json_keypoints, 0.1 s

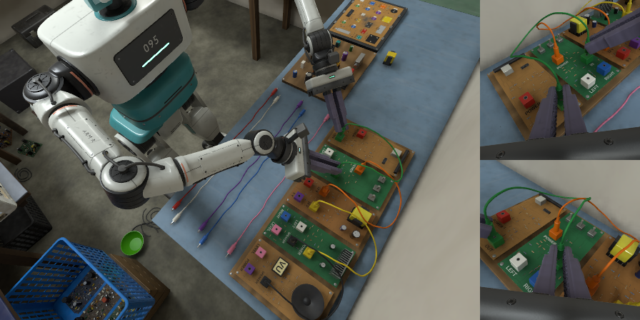R 667 83 69, 68 46 -57, 56 -83 0, 11. L 621 216 70, 66 -48 -57, -59 -81 0, 10. Base. Camera 681 -287 745, -34 32 -89, 81 58 -10
{"right": {"points": [585.3, 27.9, 137.7, 658.4, 95.8, 69.2, 675.5, 70.5, 69.2]}, "left": {"points": [540.9, 274.4, 138.6, 611.6, 204.0, 70.1, 629.5, 228.6, 70.0]}, "base": [0.0, 0.0, 0.000]}

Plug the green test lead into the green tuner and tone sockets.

{"right": {"points": [585.5, 27.6, 123.6, 659.9, 90.1, 52.4, 671.4, 73.1, 52.5]}, "left": {"points": [540.4, 274.9, 123.7, 613.1, 209.6, 53.3, 624.8, 225.8, 53.2]}, "base": [0.1, 0.0, 0.000]}
